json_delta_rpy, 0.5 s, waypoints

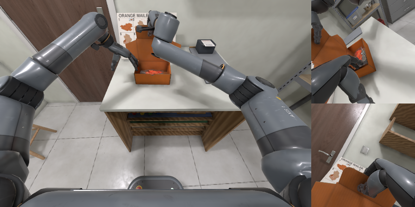R 756 30 1050, 64 28 -72, 75 -2 66, 1, tips 17 34 124, 24 52 125, 6 51 124, -13 50 121. L 658 171 896, 3 10 -99, -25 96 9, 96, tips 17 16 120, 30 -110 121, 6 -110 123, -18 -111 119. Base. Head 0 50. Camera 124 1 1226, 65 0 -76, 0 -100 0

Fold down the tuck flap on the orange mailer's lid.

{"right": {"position": {"x": -5.4, "y": -0.3, "z": -12.4}, "rotation": {"roll": -0.5, "pitch": -20.1, "yaw": -0.1}, "grip": 0.00, "thumb": {"thumb_x": 4.0, "thumb_y": 32.1, "thumb_z": -15.5}, "index": {"index_x": -2.0, "index_y": -20.6, "index_z": -9.6}, "middle": {"middle_x": 0.0, "middle_y": -7.1, "middle_z": -4.2}, "ring": {"ring_x": 0.1, "ring_y": -6.5, "ring_z": -2.7}}, "left": {"position": {"x": 0.2, "y": -0.4, "z": -13.3}, "rotation": {"roll": 2.1, "pitch": 1.8, "yaw": -0.3}, "thumb": {"thumb_x": 0.2, "thumb_y": 0.0, "thumb_z": -0.1}, "index": {"index_x": 0.1, "index_y": 0.1, "index_z": 0.0}, "middle": {"middle_x": 0.0, "middle_y": -8.1, "middle_z": -0.9}, "ring": {"ring_x": -0.4, "ring_y": -0.2, "ring_z": -0.1}}, "head": {"pan": -0.1, "tilt": 0.0}}
